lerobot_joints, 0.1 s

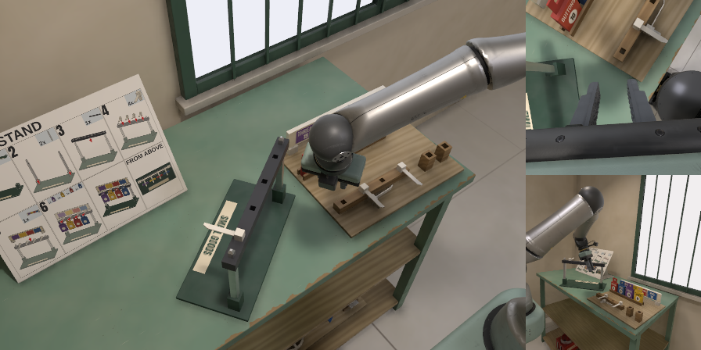R joints 37 46 81 118 109 -79 -50, 483 91 181, 22 -32 -92, -83 -56 0, 32. Torso joints 488. Camera 25 591 980, 53 -37 -76, -58 -82 0
{"j1.pos": 37.2, "j2.pos": 45.6, "j3.pos": 80.9, "j4.pos": 118.1, "j5.pos": 109.4, "j6.pos": -78.7, "j7.pos": -49.9, "grip.pos": 29, "t1.pos": 488.0}

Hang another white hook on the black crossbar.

{"j1.pos": 49.1, "j2.pos": 47.4, "j3.pos": 84.6, "j4.pos": 126.2, "j5.pos": 101.2, "j6.pos": -71.3, "j7.pos": -64.6, "grip.pos": 29, "t1.pos": 487.6}
